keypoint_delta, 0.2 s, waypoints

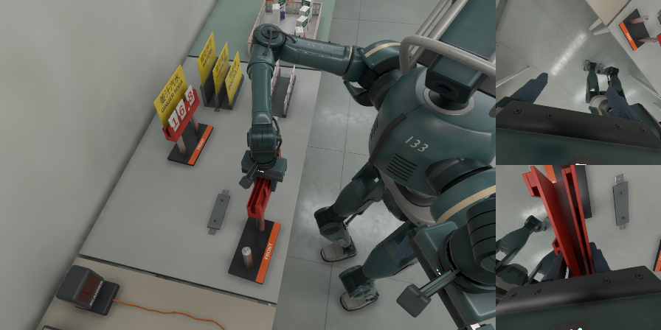R -4 799 487, 1 100 1, -95 0 32, 40. L 225 514 121, 0 100 0, -26 0 97, 110. Base. Camera 1822, -6 82 57, 100 7 0

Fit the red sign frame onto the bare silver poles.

R497500447462500511537500485 L500500500
